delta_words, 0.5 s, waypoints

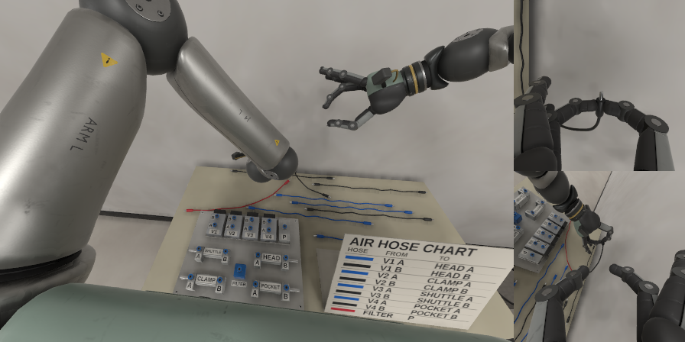R 194 241 406, -74 62 27, -22 -60 77, 30, tips 0 -25 145, 23 103 129, 0 23 146, -23 103 129. L 18 399 500, 3 36 93, -18 -92 36, 5, tips 0 13 128, 23 -77 145, 0 -9 130, -23 -78 145. Base. Head 6 49. Camera 1554, 0 76 65, 100 0 0

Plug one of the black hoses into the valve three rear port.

R left 1 away 1 tipaway 0 open 1t500500500i500500500m500500500r500500500 L right 21 up 22 away 3 tipaway 7 cw 6 tipright 5 close 5t500487492i500500500m500522485r500499500 B500500500 E500499
